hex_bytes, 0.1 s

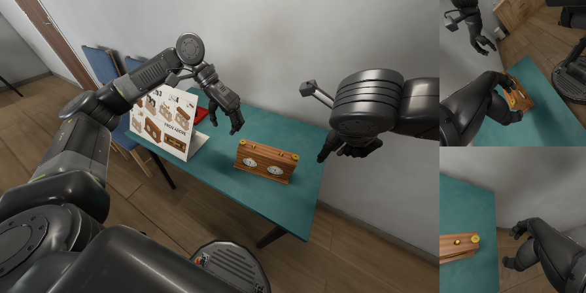R 289 321 240, 0 100 -1, 90 0 45, 50, tips 15 14 124, 24 79 126, 6 79 125, -10 40 66, -21 39 60. L 6 321 357, 0 100 0, -86 0 51, 50, tips 15 -14 124, 24 -79 125, 6 -79 125, -10 -40 66, -21 -39 60. Base. Camera 1346, -2 76 65, 100 3 0

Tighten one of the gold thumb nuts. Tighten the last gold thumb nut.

done
